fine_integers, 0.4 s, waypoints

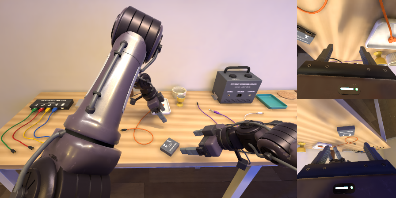R 457 282 945, -18 73 -66, -97 -24 0, 94. L 511 494 906, 40 -30 -87, 59 80 0, 74. Camera 109 75 1386, 49 67 -56, 80 -60 0
45652,28200,94473,-19497,15225,8803,9397,51086,49418,90562,8234,25055,-2230,7446

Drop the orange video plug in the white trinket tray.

45664,28213,94469,-19495,15229,8799,9397,47498,44489,90497,11790,23415,-3835,8220
